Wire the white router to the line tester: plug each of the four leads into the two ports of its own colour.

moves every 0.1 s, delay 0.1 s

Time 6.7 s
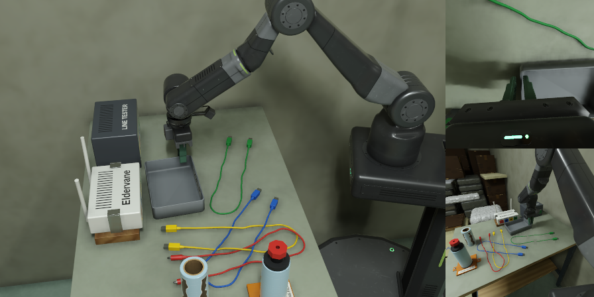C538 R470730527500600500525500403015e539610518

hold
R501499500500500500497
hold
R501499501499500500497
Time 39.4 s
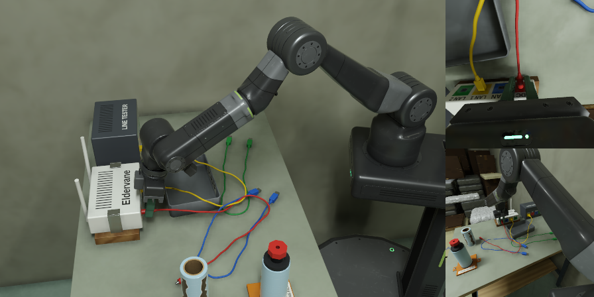C538 R452726469480598498516501401020e541619488

R507490500499499500500
R513482497499497500500
R519477487499493502500
R524478475499487505500
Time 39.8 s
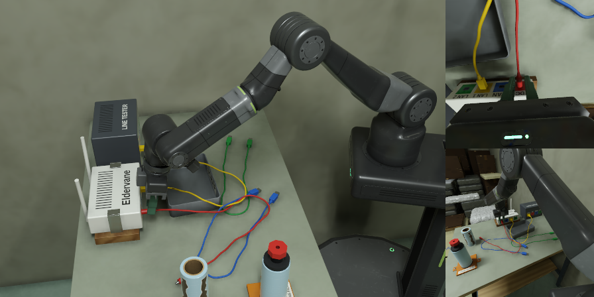C538 R455722468480598496518500402020e543616488

R525485464498482507500
R523493457497478507500
R522498454496477507500
R522499453496477507500
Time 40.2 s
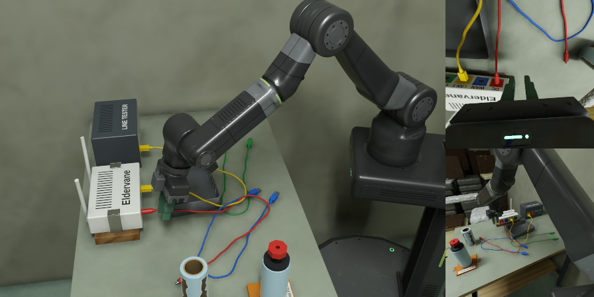C538 R465716453473596488542500409020e553607484

R522499453495476507500
R521503455494477506500
R517512463495481505500
R513519473496486503500
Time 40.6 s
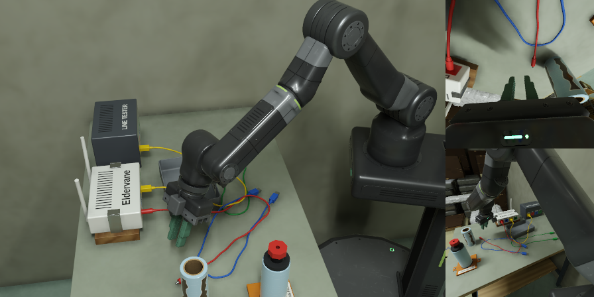C538 R474717432471591471571500430020e558606478

R508518485497492501500
R504514495
R502507500
hold
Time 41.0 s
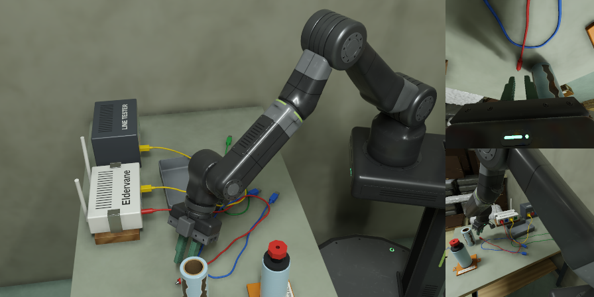C538 R477725424473589464580500440020e557610474

hold
R500500501500500500506
R500505501
R501512501501501500500
